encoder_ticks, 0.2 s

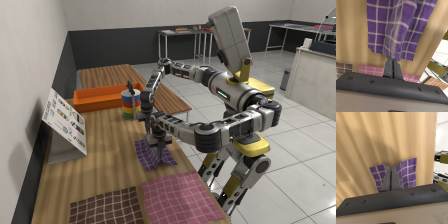R joints 100 53 -116 107 -90 71 -36, 424 -243 76, 0 0 -100, -100 3 0, 2. L joints 88 13 -100 89 88 -80 -15, 431 0 74, 0 0 -100, -100 3 0, 2. Torso joints 397. Base. Camera 673 785 760, -30 -83 -48, -94 34 0
3185,2649,733,3267,1028,2860,1643,2,3046,2196,912,3059,3050,1143,1873,2,397,0,0,2048

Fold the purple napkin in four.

3217,2641,753,3252,1067,2899,1622,0,3086,2200,920,3051,3093,1121,1859,2,396,0,0,2048
